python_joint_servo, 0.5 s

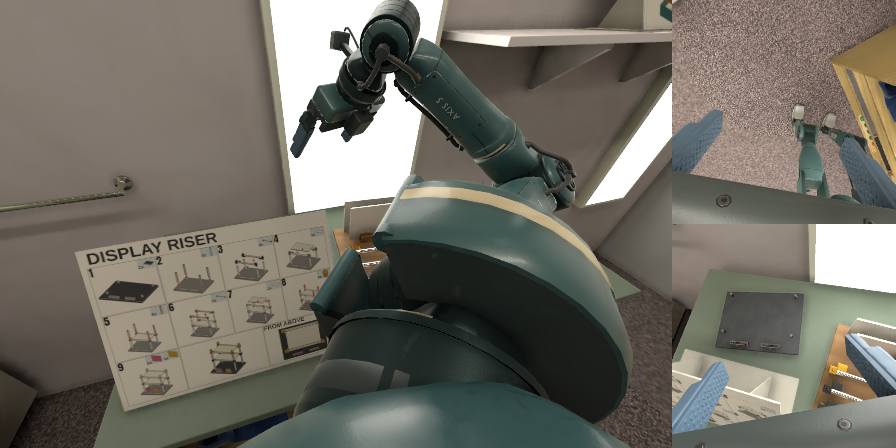R joints 117 113 -74 130 -95 97 35, 297 -498 383, 58 -22 -79, -39 -92 -2, 110. L joints 120 68 -107 107 -76 97 -142, 415 339 301, 0 0 -100, 0 -100 0, 110. Torso joints 478. Base. Head -64 38. Camera 67 -77 568, 34 -71 -62, -90 -44 0
right.servo_j([2.038, 1.981, -1.297, 2.266, -1.658, 1.687, 0.609])
right.gripper.move(0.110)
left.servo_j([2.093, 1.181, -1.864, 1.864, -1.329, 1.699, -2.472])
left.gripper.move(0.110)
torso.move(0.478)
base.move(0.000, 0.000, 0.000)
head.move(-1.117, 0.669)

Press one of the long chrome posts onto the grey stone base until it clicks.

right.servo_j([2.036, 2.002, -1.280, 2.259, -1.663, 1.699, 0.582])
left.servo_j([2.093, 1.182, -1.864, 1.866, -1.330, 1.699, -2.471])
